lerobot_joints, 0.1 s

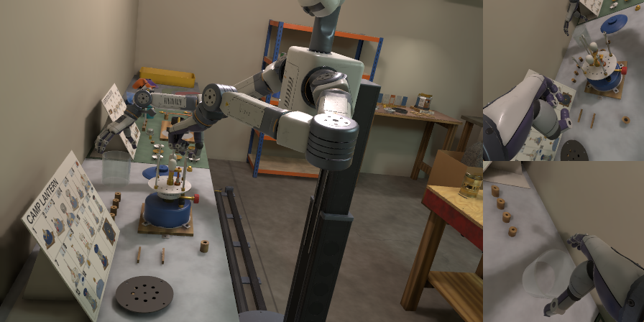R joints 44 32 -34 60 64 -59 -32, 680 -287 958, -1 0 -100, 81 59 0, 96, tips 15 -25 116, 21 119 116, 4 120 118, -12 120 114, -29 116 93. L joints 63 73 -67 129 76 -56 10, 445 216 1133, 0 1 -100, -71 71 0, 6, tips 18 -32 106, 18 -62 108, 7 -43 74, -10 -40 66, -22 -39 60. Torso joints 862. Base. Camera 513 1325 1538, -19 -92 -33, -98 14 15
{"right_j1.pos": 44.3, "right_j2.pos": 32.1, "right_j3.pos": -34.5, "right_j4.pos": 60.3, "right_j5.pos": 64.2, "right_j6.pos": -58.8, "right_j7.pos": -32.1, "right_grip.pos": 100, "right_thumb_x.pos": 15.3, "right_thumb_y.pos": -24.8, "right_thumb_z.pos": 115.6, "right_index_x.pos": 21.1, "right_index_y.pos": 119.0, "right_index_z.pos": 115.8, "right_middle_x.pos": 3.8, "right_middle_y.pos": 119.7, "right_middle_z.pos": 117.5, "right_ring_x.pos": -12.2, "right_ring_y.pos": 120.2, "right_ring_z.pos": 113.7, "right_little_x.pos": -28.6, "right_little_y.pos": 116.2, "right_little_z.pos": 93.2, "left_j1.pos": 63.4, "left_j2.pos": 73.3, "left_j3.pos": -67.2, "left_j4.pos": 128.7, "left_j5.pos": 76.0, "left_j6.pos": -56.2, "left_j7.pos": 10.4, "left_grip.pos": 6, "left_thumb_x.pos": 17.5, "left_thumb_y.pos": -32.0, "left_thumb_z.pos": 106.0, "left_index_x.pos": 18.0, "left_index_y.pos": -62.2, "left_index_z.pos": 107.7, "left_middle_x.pos": 6.5, "left_middle_y.pos": -43.3, "left_middle_z.pos": 74.1, "left_ring_x.pos": -9.9, "left_ring_y.pos": -40.3, "left_ring_z.pos": 65.6, "left_little_x.pos": -21.6, "left_little_y.pos": -39.0, "left_little_z.pos": 59.7, "t1.pos": 862.2, "forward.pos": 0.0, "left.pos": 0.0, "turn_left.pos": 0.0}

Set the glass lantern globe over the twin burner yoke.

{"right_j1.pos": 44.0, "right_j2.pos": 31.9, "right_j3.pos": -34.5, "right_j4.pos": 60.0, "right_j5.pos": 63.9, "right_j6.pos": -58.0, "right_j7.pos": -32.5, "right_grip.pos": 100, "right_thumb_x.pos": 15.4, "right_thumb_y.pos": -25.0, "right_thumb_z.pos": 115.5, "right_index_x.pos": 21.1, "right_index_y.pos": 118.8, "right_index_z.pos": 115.2, "right_middle_x.pos": 3.8, "right_middle_y.pos": 119.2, "right_middle_z.pos": 116.9, "right_ring_x.pos": -12.2, "right_ring_y.pos": 120.8, "right_ring_z.pos": 112.9, "right_little_x.pos": -28.7, "right_little_y.pos": 116.5, "right_little_z.pos": 92.9, "left_j1.pos": 63.4, "left_j2.pos": 73.3, "left_j3.pos": -67.2, "left_j4.pos": 128.7, "left_j5.pos": 76.0, "left_j6.pos": -56.2, "left_j7.pos": 10.4, "left_grip.pos": 7, "left_thumb_x.pos": 17.6, "left_thumb_y.pos": -31.2, "left_thumb_z.pos": 106.0, "left_index_x.pos": 17.9, "left_index_y.pos": -62.1, "left_index_z.pos": 107.6, "left_middle_x.pos": 6.5, "left_middle_y.pos": -43.4, "left_middle_z.pos": 74.2, "left_ring_x.pos": -9.9, "left_ring_y.pos": -40.4, "left_ring_z.pos": 64.9, "left_little_x.pos": -21.4, "left_little_y.pos": -39.1, "left_little_z.pos": 59.8, "t1.pos": 862.2, "forward.pos": 0.0, "left.pos": 0.0, "turn_left.pos": 0.0}
